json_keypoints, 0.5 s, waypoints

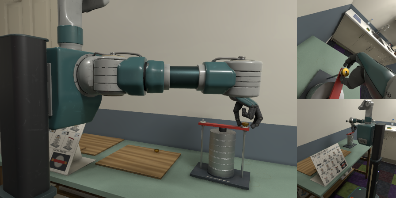R 541 -450 243, 0 1 -100, 5 -100 -1, 34, tips 17 24 124, 24 71 125, 7 74 125, -9 39 61, -22 40 55. Base. Camera -366 -553 416, 84 53 -10, 53 -84 2
{"arm": {"points": [540.1, -451.9, 362.9, 539.4, -423.3, 243.2, 541.9, -477.1, 242.5], "thumb": [17.2, 23.6, 123.9], "index": [24.3, 70.8, 124.5], "middle": [6.8, 74.1, 125.0], "ring": [-9.4, 38.9, 61.3], "little": [-21.6, 40.2, 55.0]}, "base": [0.0, 0.0, 0.000]}

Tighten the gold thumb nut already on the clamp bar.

{"arm": {"points": [539.6, -449.9, 364.3, 523.8, -434.8, 244.4, 557.1, -462.3, 244.3], "thumb": [15.4, 29.7, 124.8], "index": [23.6, 67.2, 125.3], "middle": [6.2, 67.3, 125.2], "ring": [-10.4, 40.0, 65.9], "little": [-20.6, 39.1, 59.5]}, "base": [0.2, 0.0, 0.002]}
